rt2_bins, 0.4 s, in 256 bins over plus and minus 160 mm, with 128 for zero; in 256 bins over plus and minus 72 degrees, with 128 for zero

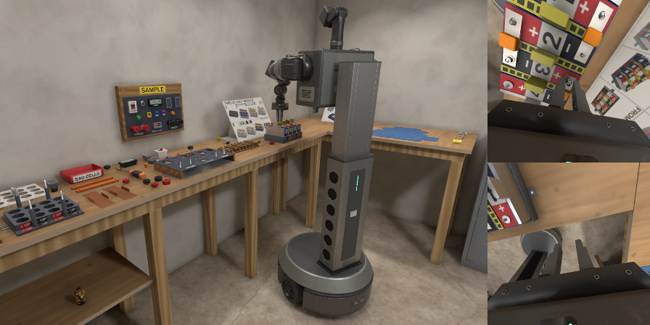R 501 -290 1033, 0 0 -100, 38 -92 0, 27. L 592 -44 977, 0 0 -100, 84 54 0, 14. Base. Camera -1140 1154 1321, 84 -44 -30, -46 -89 0

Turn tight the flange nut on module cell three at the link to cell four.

0 128 128 128 128 128 128 193 128 128 128 128 128 149 255 128 128 128
